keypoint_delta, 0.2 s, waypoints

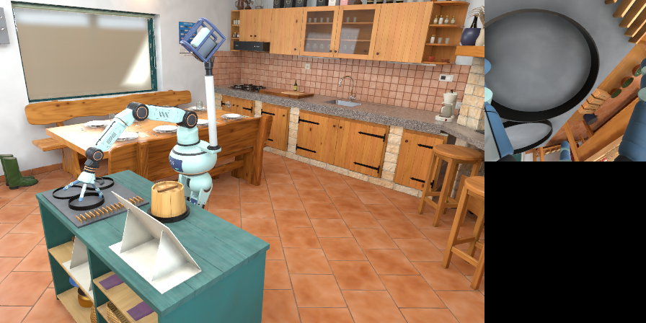R -857 844 1685, -26 92 -30, -61 -40 -69, 142, tips 0 -108 128, 96 55 129, -96 55 129. Base. Camera 897, 1 34 94, 100 -3 0

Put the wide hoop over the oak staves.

R513499515501499501501501501t500499499i500500500m500500500
